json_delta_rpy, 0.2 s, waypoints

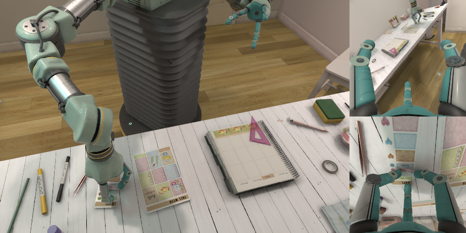R 417 -667 23, 9 -11 -99, 98 19 6, 32, tips 0 -24 146, 21 12 146, -21 12 147. L 428 50 201, 16 -94 -29, -97 -20 12, 142, tips 0 82 147, 71 -41 147, -71 -41 147. Camera 721 -786 632, -41 53 -74, 79 62 1

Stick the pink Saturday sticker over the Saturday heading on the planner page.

{"right": {"position": {"x": 1.1, "y": 0.5, "z": 0.0}, "grip": 0.23, "thumb": {"thumb_x": 0.0, "thumb_y": -0.2, "thumb_z": 0.1}, "index": {"index_x": 0.9, "index_y": 0.3, "index_z": 0.6}, "middle": {"middle_x": -0.4, "middle_y": -0.1, "middle_z": -0.5}}, "left": {"position": {"x": 0.1, "y": -0.1, "z": -0.1}, "rotation": {"roll": -0.1, "pitch": 0.0, "yaw": 0.0}}}
